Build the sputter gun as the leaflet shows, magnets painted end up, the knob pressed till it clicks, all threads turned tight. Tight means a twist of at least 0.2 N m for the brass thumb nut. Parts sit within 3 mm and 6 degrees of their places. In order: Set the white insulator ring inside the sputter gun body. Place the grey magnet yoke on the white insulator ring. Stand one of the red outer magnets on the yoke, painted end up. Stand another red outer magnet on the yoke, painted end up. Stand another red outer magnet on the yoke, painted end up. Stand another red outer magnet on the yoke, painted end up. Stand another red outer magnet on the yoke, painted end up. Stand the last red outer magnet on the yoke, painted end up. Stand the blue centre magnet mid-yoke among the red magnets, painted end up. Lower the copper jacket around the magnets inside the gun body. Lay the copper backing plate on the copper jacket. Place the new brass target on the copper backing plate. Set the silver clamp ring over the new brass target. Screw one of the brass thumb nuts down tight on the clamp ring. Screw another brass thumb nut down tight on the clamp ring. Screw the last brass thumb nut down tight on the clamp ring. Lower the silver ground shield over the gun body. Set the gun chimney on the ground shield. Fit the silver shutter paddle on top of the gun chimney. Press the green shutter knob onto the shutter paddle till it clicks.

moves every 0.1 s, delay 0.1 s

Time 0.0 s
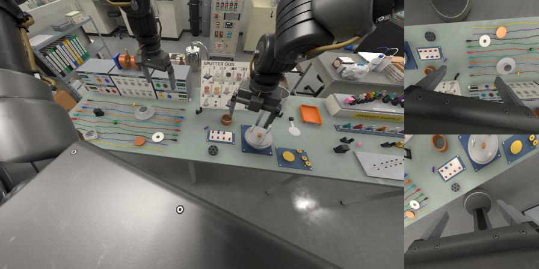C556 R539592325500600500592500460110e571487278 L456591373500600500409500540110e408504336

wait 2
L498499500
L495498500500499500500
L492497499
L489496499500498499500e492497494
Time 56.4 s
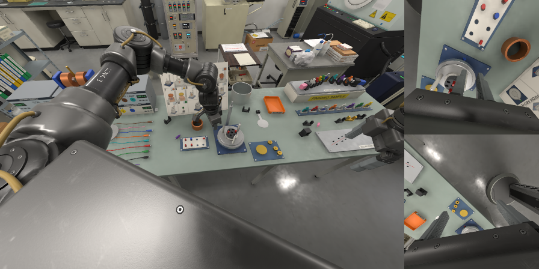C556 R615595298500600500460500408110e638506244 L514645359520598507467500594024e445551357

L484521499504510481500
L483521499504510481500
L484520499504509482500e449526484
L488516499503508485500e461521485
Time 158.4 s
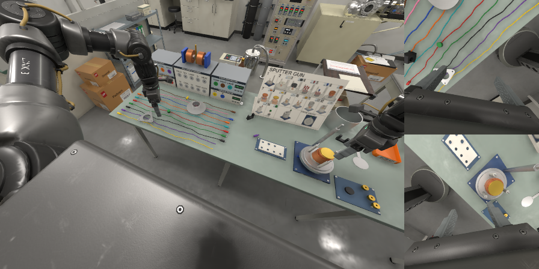C556 R626610306500600501580499561069e643523250 L441631379500600499523499403110e398536344

R477471483e494474488 L467536520501481500500
R482477487e492476491 L467537520501480500500
R488485492e494483494 L467536520501481500500
R494492496 L467536521501481500500
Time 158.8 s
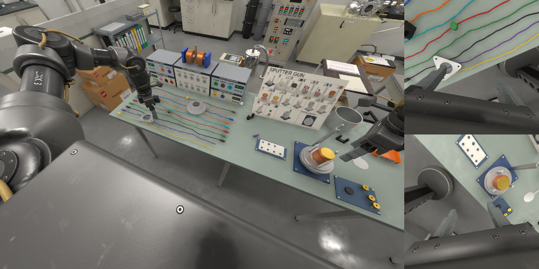C556 R616598299501600501580499561069e640511245 L426647388500600499549499413110e396547344

L468536521500482500500e508531503
L472532518500482500500
L477528514501484500500
L486523510501491500500
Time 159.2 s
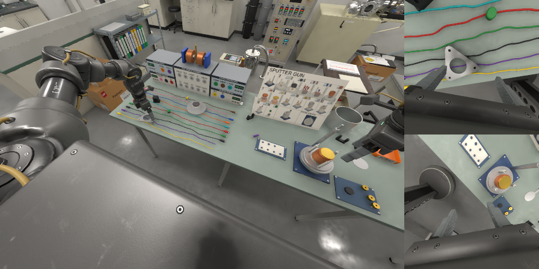C556 R615596298500600500580500561069e640509244 L412662395500600499571499430110e399559345

L493518505
L498510502
hold
hold
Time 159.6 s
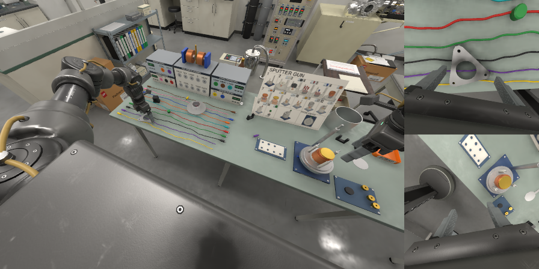C556 R615596298500600500580500561069e640509244 L408670398500600499576500436110e403566346

hold
hold
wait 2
L500505500
L499511499
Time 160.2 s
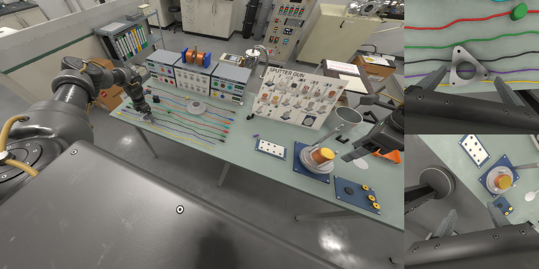C556 R615596298500600500580500561069e640509244 L408670398500600500576500435110e403566346

L499514499
L499513499
L500508500
hold
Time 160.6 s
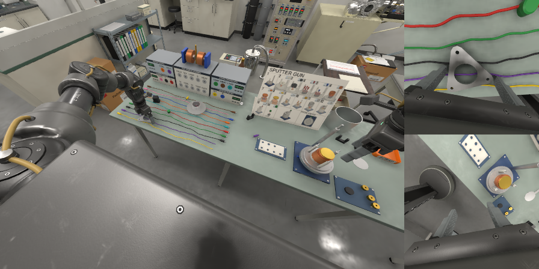C556 R615596298500600500580500561069e640509244 L407675398500600500576500435110e405570346

hold
L500499499500500500481
hold
hold
hold
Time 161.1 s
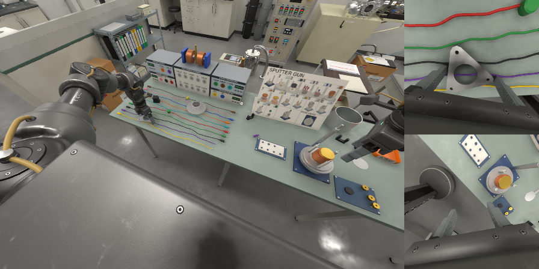C556 R615596298500600500580500561069e640509244 L407675398500600500576500435107e405570347

hold
hold
hold
L500500500500500500490
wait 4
L500491500
L500481500
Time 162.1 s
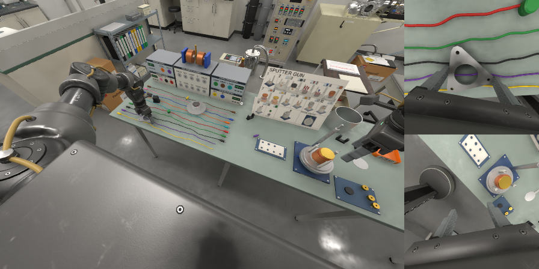C556 R615596298500600500580500561069e640509244 L407676398500600500576500435098e405570347

L501471500
L503465498
L508464495
L514467491500501500500
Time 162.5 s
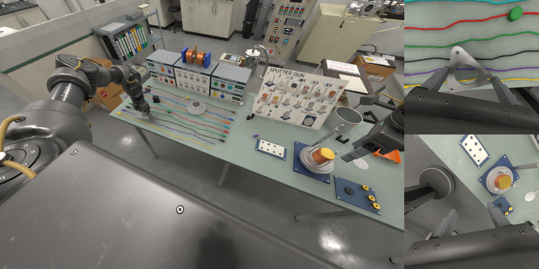C556 R615596298500600500580500561069e640509244 L408665398500600500576500435098e400562345

L522468486500503500500
L529468483500506500500
L534466480500507500500
L535465478499506500500
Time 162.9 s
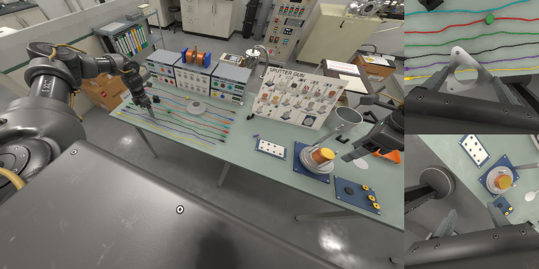C556 R615596298500600500580500561069e640509244 L417652393500600501573500432098e394553343

L537464478499505500500
L537464478499505500500
L538463479500506500500e509475503
L537463479500506500500e513471504
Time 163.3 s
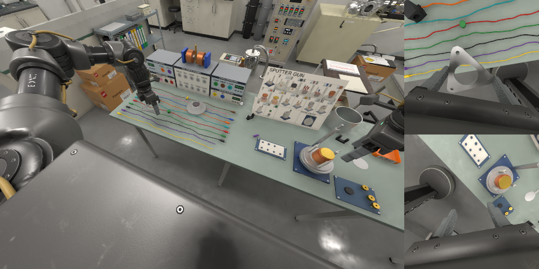C556 R615596298500600500580500561069e640509244 L430639385500600500568500427098e393546342

L537464478499505500500e515469504
L537464477499505500500e518470504
L538464477499506500500e520467503
L538464478499506500500e523466502
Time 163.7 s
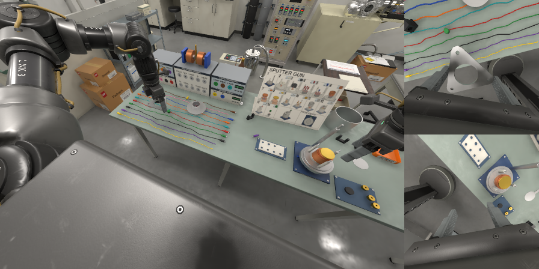C556 R615596298500600500580500561069e640509244 L447622375500600501561501421098e399534344

L537464479499506500500e524467501
L537464479500505500500e525464498
L534466479500505500500e525467497
L530469481500505500500e522474497
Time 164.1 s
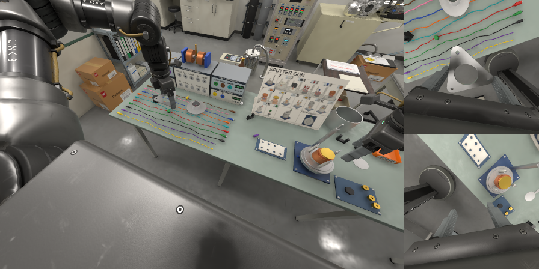C556 R615596298500600500580500561069e639509244 L462606367500600500555500416098e409519344

L524476486e517482498
L516485491499502500500
L508492495
hold
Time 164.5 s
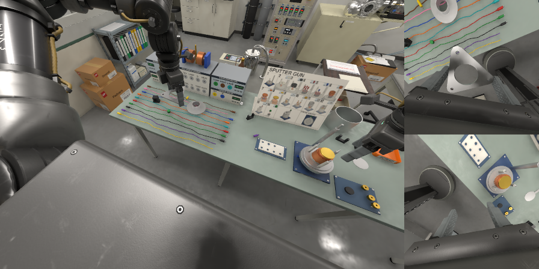C556 R615596298500600500580500561069e639509244 L472597361499600500551501414098e416511343

hold
hold
hold
B501500496
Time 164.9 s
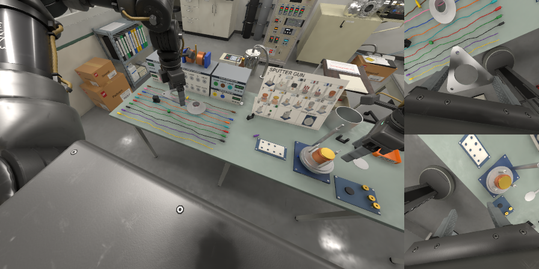C556 R615596298500600500580500561069e640509244 L473596360500600500550500413098e417511343

B504500488
B507500478
R502501500 L502500501 B509500469
B511500461
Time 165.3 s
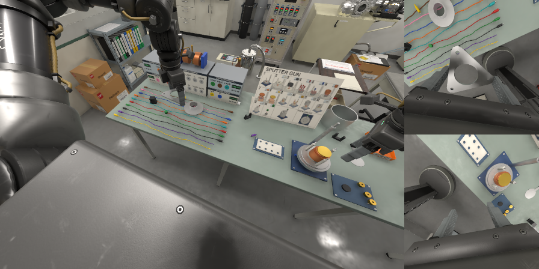C556 R615595298500600500580500561069e640509245 L473596360500600500550500413098e417511343

R502501499 L503499500 B514499454
B517499447
R501500499 B519499440
L501499500 B520499435
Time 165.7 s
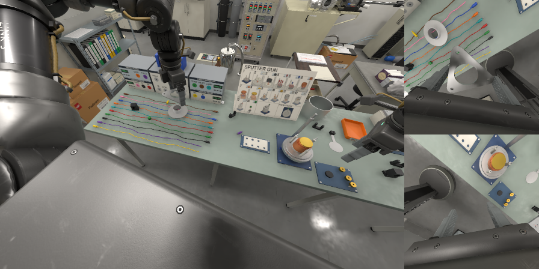C556 R615596298500600500580500561069e640509244 L473596360500600500550500413098e417511343

R501500499 L501499500500501500500 B521499429
B523498425
B524498421
L502499499 B525498421
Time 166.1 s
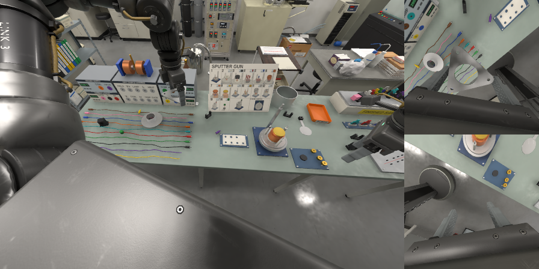C556 R615596297500600500580500561069e640509244 L474596360500600499549500413098e418511343

B525498418
B525498418
B525498419
B525498419
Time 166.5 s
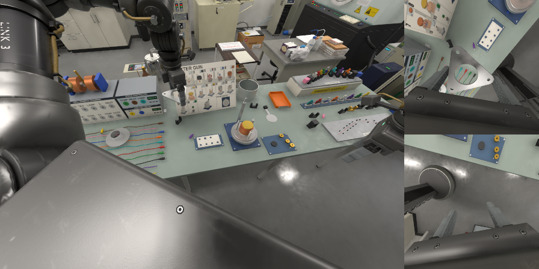C556 R615596297500600500580500561069e641509240 L474596360500600499549500413098e421511346

L501498499501500500500 B524498421
L501499499 B523498425
L500499499 B522498429
B520498435
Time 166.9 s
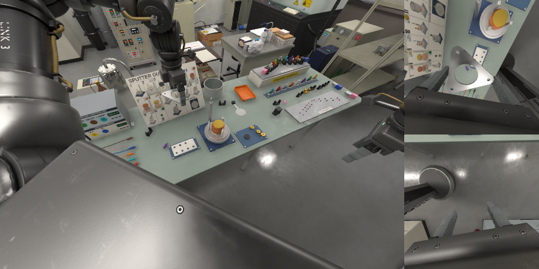C556 R615596297500600500580500561069e640509243 L474596360500600500549500413098e417510343

B518499442
B516499448
B514499454
R499499500 L498499499 B512499461
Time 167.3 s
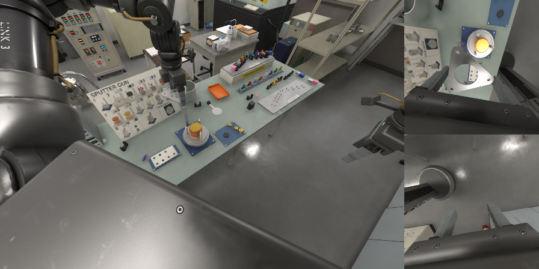C556 R615596297500600500580500561069e639509243 L474596360499600500549500413098e417511343

B509499471
R499500500 B507499479
B504499487
R498499500 L497498499500499499500
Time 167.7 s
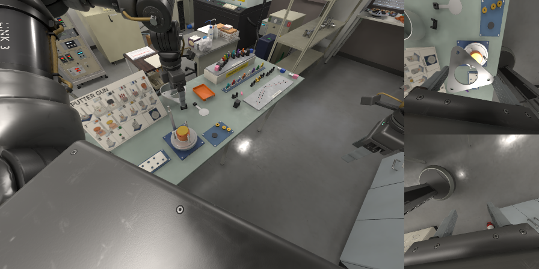C556 R615596298500600500580500561069e639509244 L473596360499600500549500413098e416511343

hold
hold
hold
hold
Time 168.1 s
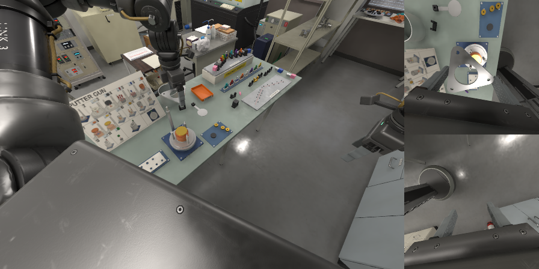C556 R615596298500600500580500561069e640509244 L473596360500600500550500413098e416511343

L501507498500499500500 B500500500
L501516495500497500500
L500527492500495500500
L500536490500494500500
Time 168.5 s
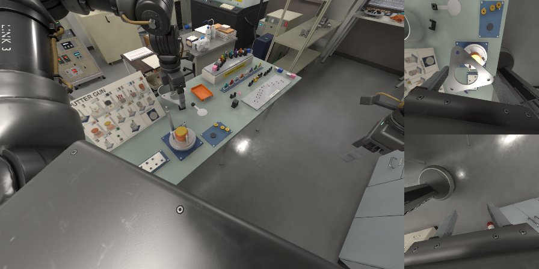C556 R615596298500600500580500561069e639509244 L473598360500600500551500414098e416513344

L500543489500493500500
L501547488500492500500
L501546487500492500500e508525510
L501544487500493500500
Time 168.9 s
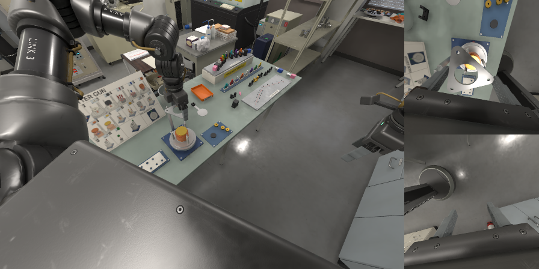C556 R615596298500600500580500561069e640509244 L474617355500600500560500420098e418523349

L501536490500494500500
L501529492500495500500
L501521496
L500516498
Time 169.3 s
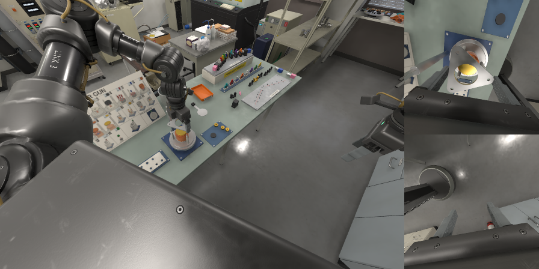C556 R615596298500600500580500561069e640509244 L474633351500600500567500426098e421533352

L499508499
L500502499
hold
hold
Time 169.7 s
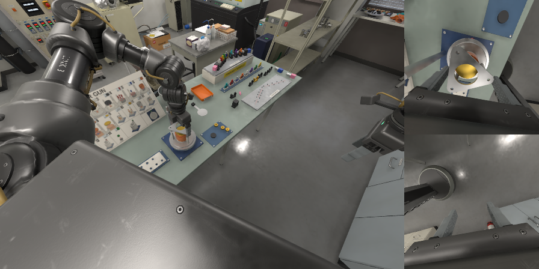C556 R615596298500600500580500561069e640509244 L474637350500600500568500426098e422537353

hold
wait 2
L499500500
L499503500500499500500
L499505500
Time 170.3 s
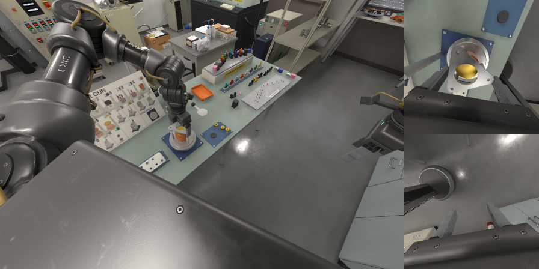C556 R615596298500600500580500561069e640509244 L474638350500600500568500426098e422537353

L499505500
L499505500
L500505499
L500505499
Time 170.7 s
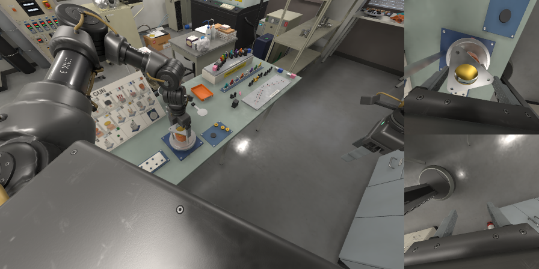C556 R615596298500600500580500561069e640509244 L474640350500600500568500427098e422538353

L500505500
L500504500
L500505500
L500505500
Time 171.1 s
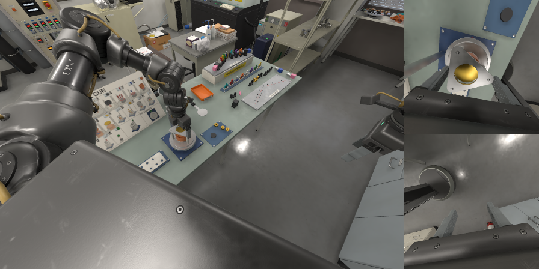C556 R615596298500600500580500561069e640509244 L474643350500600499568500427098e422540354

L500505500
L500504500
L500503500
L500502500
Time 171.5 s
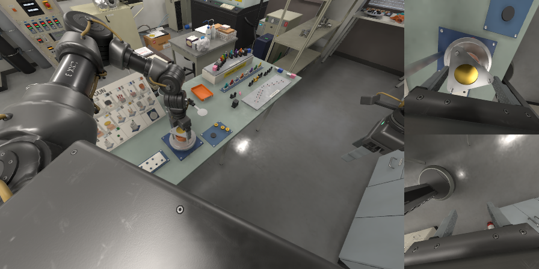C556 R615596298500600500580500561069e640509244 L474645350500600500568500427098e423542354

hold
hold
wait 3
L500500500500500500510
hold
